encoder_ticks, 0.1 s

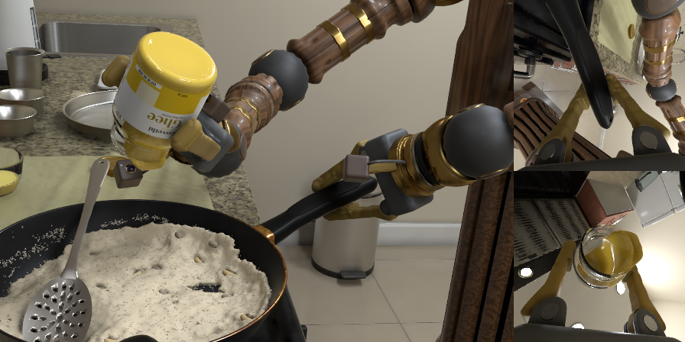R joints 48 30 131 70 59 -28 -41, 717 -202 241, 82 33 47, -9 88 -47, 73. L joints 96 6 58 81 -7 -22 5, 457 -159 88, -9 -82 -57, -4 -57 82, 18. Torso joints 481. Camera 1146 225 415, -76 -55 -36, -61 79 7
2598,2391,3540,2844,2714,1733,1586,73,3141,2116,2705,2975,1969,1798,2110,18,481

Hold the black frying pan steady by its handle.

2598,2391,3541,2844,2715,1734,1586,64,3147,2112,2698,2975,1968,1798,2115,0,481
